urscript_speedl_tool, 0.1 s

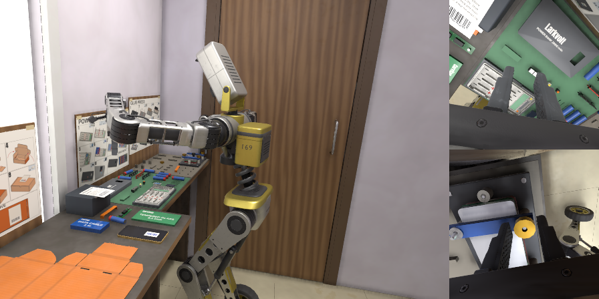R -111 451 1843, 0 100 0, 99 0 -12, 32. L -434 312 1176, 0 100 0, -30 0 96, 27. Base. Camera 515, 2 23 97, 100 -7 0

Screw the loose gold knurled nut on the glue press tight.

speedl(in_tool([0.000, 0.000, 0.000, 0.01, 0.01, -1.98]), a=5) # right
rq_move(181) # right
speedl(in_tool([0.000, 0.000, 0.000, 0.00, 0.00, 0.00]), a=5) # left
rq_move(193) # left
set_base([0.000, 0.000, 0.00])
